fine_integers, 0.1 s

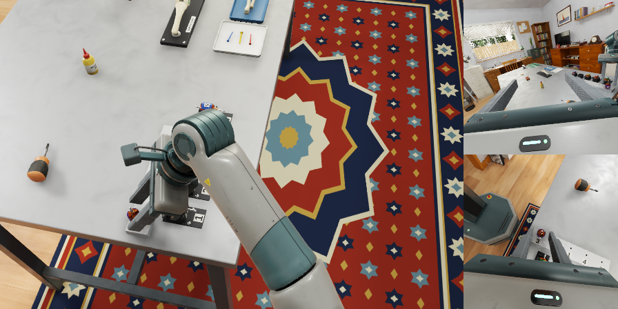R 584 -106 851, -13 53 -84, 97 23 0, 43. L 611 313 1058, 82 -57 -7, -57 -82 -8, 128. Camera 268 -357 1585, 53 11 -84, 16 -99 -3
58401,-10620,85110,-16447,-20818,-4818,4307,61114,31287,105830,19512,-6994,18647,12800

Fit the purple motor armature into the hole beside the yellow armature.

58263,-10036,84219,-16458,-20830,-4868,4307,61101,31269,105835,19502,-7001,18664,12800
